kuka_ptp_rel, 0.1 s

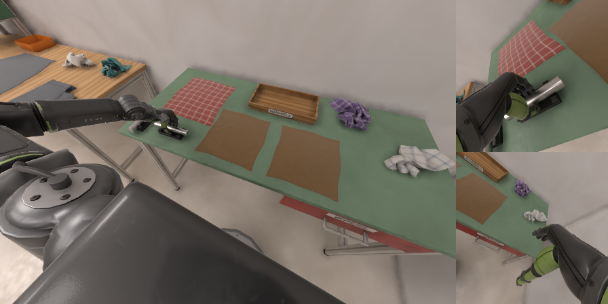R joints 45 136 -42 131 116 -43 9, 290 -421 1117, 0 0 -100, 100 0 0, 96, tips 15 -12 123, 21 106 124, 4 106 125, -13 107 122, -28 104 102. L joints 70 96 -95 108 -119 33 -143, 393 492 876, 0 0 -100, -99 -12 0, 21, tips 16 -32 124, 20 -68 124, 4 -67 125, -13 -68 122, -28 -67 109. Torso joints 434. Base. Head 28 55. Camera 83 34 1392, 51 27 -82, 47 -88 0

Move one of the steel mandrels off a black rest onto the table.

R: PTP_REL {A1 0.07, A2 0.01, A3 -0.08, A4 -0.01, A5 0.02, A6 -0.01, A7 -0.07}
L: PTP_REL {A1 0.15, A2 0.27, A3 0.41, A4 0.29, A5 0.48, A6 0.48, A7 -0.42}
L: GRIP(5.5)
